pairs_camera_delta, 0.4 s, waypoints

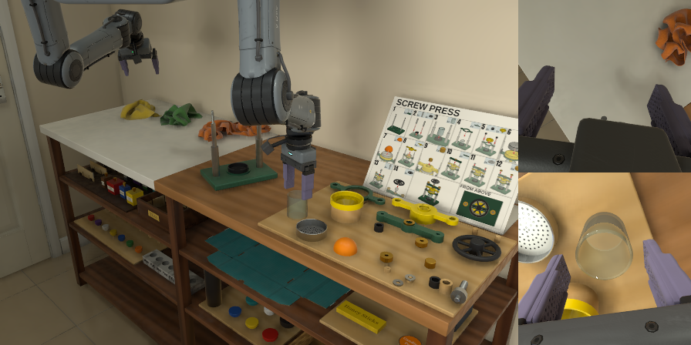R 104 44 1277, 2 92 40, -51 -33 79, 72. L -408 -357 1650, -1 53 85, 100 -7 5, 94. Base. Camera 648, -2 -92 -40

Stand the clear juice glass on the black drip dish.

R: position x=+0 y=+25 z=+11 rotation rx=+0.1 ry=+0.0 rz=+0.0 | L: position x=+0 y=+0 z=+0 | base forward=+0 left=+0 turn_left=+0.0
